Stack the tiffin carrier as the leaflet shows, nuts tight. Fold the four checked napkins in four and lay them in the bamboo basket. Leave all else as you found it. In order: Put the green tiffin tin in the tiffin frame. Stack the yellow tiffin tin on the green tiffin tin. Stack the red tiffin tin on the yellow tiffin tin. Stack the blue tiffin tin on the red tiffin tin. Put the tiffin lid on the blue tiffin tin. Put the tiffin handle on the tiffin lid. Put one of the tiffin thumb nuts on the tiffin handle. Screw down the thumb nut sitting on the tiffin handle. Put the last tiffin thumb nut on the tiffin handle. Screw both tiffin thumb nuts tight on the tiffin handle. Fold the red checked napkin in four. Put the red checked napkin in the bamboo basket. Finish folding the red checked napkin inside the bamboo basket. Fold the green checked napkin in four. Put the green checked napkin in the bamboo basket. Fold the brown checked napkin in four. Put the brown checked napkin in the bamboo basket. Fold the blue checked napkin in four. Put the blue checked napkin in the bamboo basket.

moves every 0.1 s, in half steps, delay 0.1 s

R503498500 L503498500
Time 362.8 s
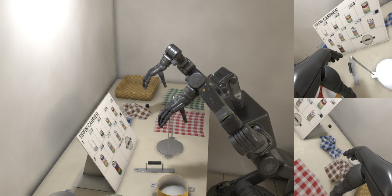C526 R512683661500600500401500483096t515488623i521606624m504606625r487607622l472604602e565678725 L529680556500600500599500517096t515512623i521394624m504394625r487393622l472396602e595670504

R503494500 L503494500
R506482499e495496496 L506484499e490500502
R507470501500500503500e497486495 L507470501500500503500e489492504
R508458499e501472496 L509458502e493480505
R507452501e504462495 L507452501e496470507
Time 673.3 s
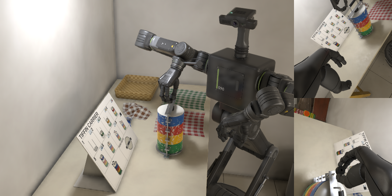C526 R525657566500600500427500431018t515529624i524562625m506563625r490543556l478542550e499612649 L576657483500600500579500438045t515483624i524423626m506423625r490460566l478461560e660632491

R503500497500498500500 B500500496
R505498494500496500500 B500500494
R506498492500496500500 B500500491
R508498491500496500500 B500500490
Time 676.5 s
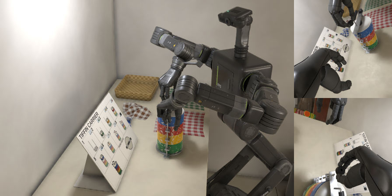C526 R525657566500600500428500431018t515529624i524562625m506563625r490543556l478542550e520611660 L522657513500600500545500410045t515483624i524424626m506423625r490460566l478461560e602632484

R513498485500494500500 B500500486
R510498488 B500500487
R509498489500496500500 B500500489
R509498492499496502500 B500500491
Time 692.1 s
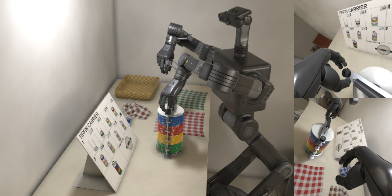C526 R528653646500600499447499415030t515524624i524570626m507570626r490540566l478539560e554633738 L524669568499600500573501569032t515477624i524430625m506429626r490460566l479461559e568610511

hold
L503502497
hold
hold
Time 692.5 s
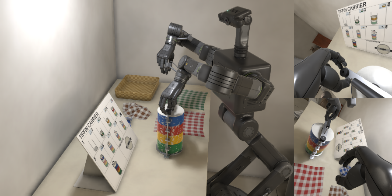C526 R528653646500600499447499415030t515524624i524570626m507570626r490540566l478539560e554633738 L524671568499600500573501569032t515477624i524430625m506429626r490460566l479461559e567610511

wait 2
Lt500498500i500502500m500504499
Lt500496500i500504500m500506499
Li500504500
Lt500496500i500504500m500505500
Lt500497500i500504500m500499500
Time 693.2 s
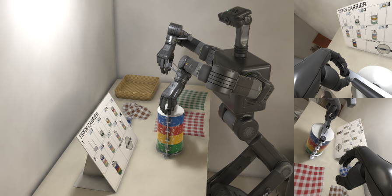C526 R528653646500600499447499415030t515524624i524570626m507570626r490540566l478539560e554633738 L524671568499600500573501569024t516473624i524434625m506434625r490460566l479461559e567610511

Lt499497500i500504500
Lt499497500i500502500
Lt500496500i500499500
Lt500499500i500502500m500501500
Lt501495499i499505499m500504499r500500498l500499499
L501498498501502498500r500500497l501500497
L501500498501512498500t501494498i499505498l501499497
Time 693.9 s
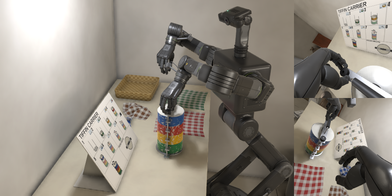C526 R528653646500600499447499415030t515524624i524570626m507570626r490540566l478539560e554633738 L524671568500600500573500568020t515470624i524436626m506433625r490460564l479461558e567610511

L501500498500524500500t501493498i499506498m500503499r500500497
L503498500500540500500t501492498m500504499r500500497l501500498
L503498500500550500500l500500498e533510463
L501498498500556500500t500492498r500500497l500500498
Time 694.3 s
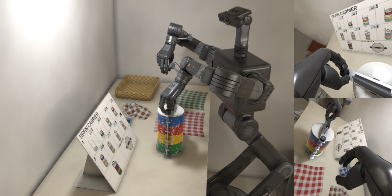C526 R528653646500600499447499415030t515524624i524570626m507570626r490540566l478539560e554633738 L524671568500600500587500550019t516469624i524437625m506434625r490460561l479460555e571612506

L501498498500558500500l500500498
L501498498502560501500r500499497l500499498
L500498500502558501500
L500498500502558501500
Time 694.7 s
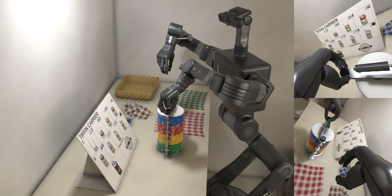C526 R528653646500600499447499415030t515524624i524570626m507570626r490540566l478539560e554633738 L524671568500600500599500512019t516470624i523438625m506434625r490459558l479460553e579617497

R500500500 L500498500500558500500t499491498r499499499l500499498e538522466
L500498500500560500500
L500498500500560500500
L498498499502558501500t500491497r500499499
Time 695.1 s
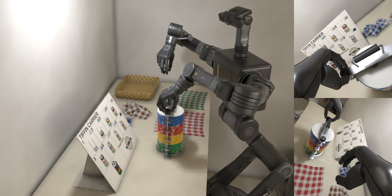C526 R528653646500600499447499415030t515524624i524570626m507570626r490540566l478539560e554633738 L525671568500600500596500472019t515470624i523438625m506434625r490459557l478459551e586622491

L498498499502558501500
L500498500500560500500
L500498500500560500500
L500498500500558500500e500514497
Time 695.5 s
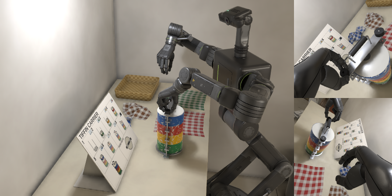C526 R528653646500600499447499415030t515524624i524570626m507570626r490540566l478539560e554633739 L524671567500600500578500437019t515470624i523438625m506435625r490458556l478459551e589627489

L502498501500558500500
L502498501499548502500
L502498501500536500500
L502498501500520500500t501488497m500504498r500499499
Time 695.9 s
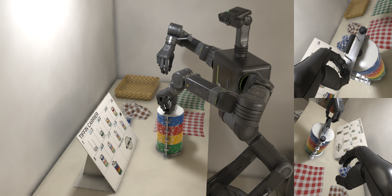C526 R527653646500600499447499415030t515524624i524570626m507570626r490540566l478539560e554633738 L524671567500600500554500416019t515470624i523438625m506435625r490458556l478459551e587630489

Lt501487496i500505499m500505498
Lt501486496
hold
hold
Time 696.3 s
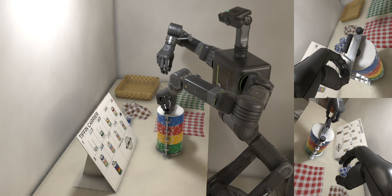C526 R527653646500600499447499415030t515524624i524570626m507570626r490540566l478539560e554633738 L524671567500600500551500414020t515471624i524438625m506435625r490457556l478459551e587630489

Lt500493498i499502499m500503499
Lt500501500i500499500m500501500
Lm500499500
Lt500501500i500498500m500498500
L502498501t500501500i500497500m500497500
Lt500502500i500496500m500497500
Lt501502500
Lm500500499
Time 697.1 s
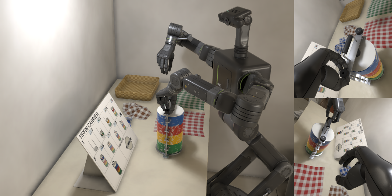C526 R528653646500600499447499415030t515524624i524570626m507570626r490540566l478539560e554633738 L524671568500600500551500414025t515474624i524435625m506431625r490457556l478459551e587630489

Lt500501500i500497500m500501500r500501502l500501501
Li500497500m500500501r500502506l500502505
Lt500501500m500499501r500501504l500501504
L501500498t500501500r500503504l501502504
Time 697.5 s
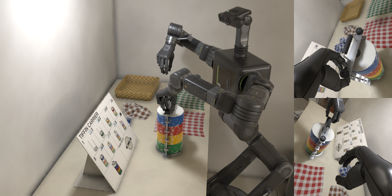C526 R528653646500600499447499415030t515524624i524570626m507570626r490540566l478539560e554633738 L524671568500600500551500414028t515475624i524432625m506431625r490459560l478460554e587630489

L501500496500492500500r500501505l501501504
L501500496500476500500l501501504
L501498498500454500500l500499503
L503498500500432500500r500500502l500500501
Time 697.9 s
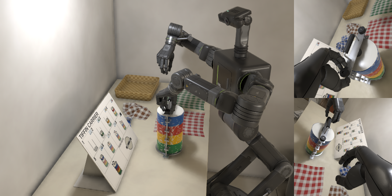C526 R527653646500600499447499415030t515524624i524570626m507570626r490540566l478539560e554633738 L524671567501600500563499423029t515475624i524431625m506431625r490460565l479461559e588629488

L502498501499418502500r500500501l500500501e507462504
L502498501499412502500
L502498501500412500500
L500498500502412501500
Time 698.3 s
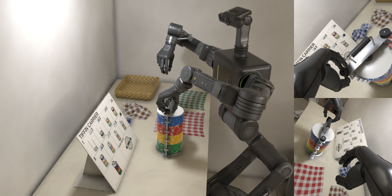C526 R528653646500600499447499415030t515524624i524570626m507570626r490540566l478539560e554633738 L525671567500600499595500468030t515475624i524431625m506430625r490460566l479461560e587622491

L498498499502412501500e453460542
L500498500500412500500
L500498500500412500500
L500498500500410500500e437458570
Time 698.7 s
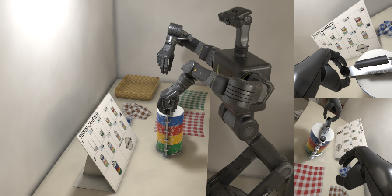C526 R528653646500600499447499415030t515524624i524570626m507570626r490540566l478539560e554633738 L524671567500600500597500526030t515475624i524431625m506430625r490460566l479461560e577615500

L500498500500420500500
L500500500500436500500
L501500498500458500500
hold
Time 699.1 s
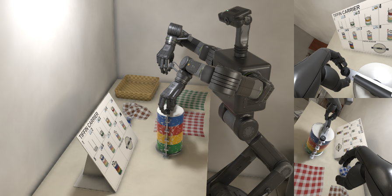C526 R527653646500600499447499415030t515524624i524570626m507570626r490540566l478539560e554633738 L524671567499600500576500565030t515475624i524431625m506430625r490460566l479461560e569610510

hold
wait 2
Lt500498500i500502500m500503500
Lt500496500i500504500m500505500
Lm500505500
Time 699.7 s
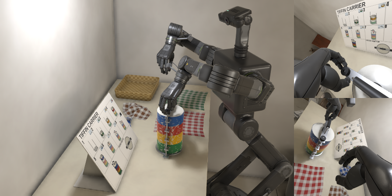C526 R528653646500600499447499415030t515524624i524570626m507570626r490540566l478539560e554633738 L524671567500600500574500567028t515475624i524432625m506432625r490460566l479461560e568610510

Lt500496500i500504500m500505500
Lt500497500i499499500m501500500
L503498500t500497500
Lt500497500m500499499
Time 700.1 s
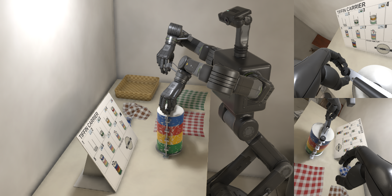C526 R527653646500600499447499415030t515524624i524570626m507570626r490540566l478539560e554633738 L524671567500600500574500567022t515470624i524433625m507434626r490460566l479461560e568610510

Li500503500m500504499
Lt500494498i500506499m499507498r500499498l500499498
Lr500500497l501500497
Lt501493498i499505499l501499497
L503498500500512500500t501492498i499505499r500500497l501499497
L503498500500526500500t501491498i499505499m500506498r500500497
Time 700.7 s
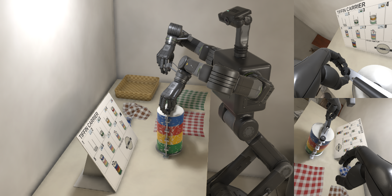C526 R527653646500600499447499415030t515524624i524570626m507570626r490540566l478539560e554633738 L524671567500600500574500567019t515469624i524434625m506435625r490460563l479461557e568610510

L503498500500544500500l500500498
L503498500500556500500t500490497i499507498m500507498r500500497l500500498e538514456
L503500500500562500500t500489497i499508498l500500498
L503500500500566500500t500488496r500499497l500499498
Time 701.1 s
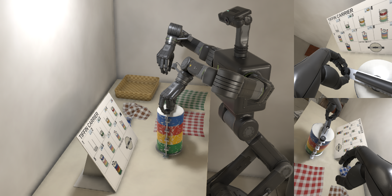C526 R527653646500600499447499415030t515524624i524570626m507570626r490540566l478539560e554634738 L524671567500600500591500541018t516468624i523434625m506436625r490460560l479460554e575613502

L502498501501564498500m500507497l500499498
L502498501501566498500
L502500501502566501500r499499499e544528461
L503500500502566501500
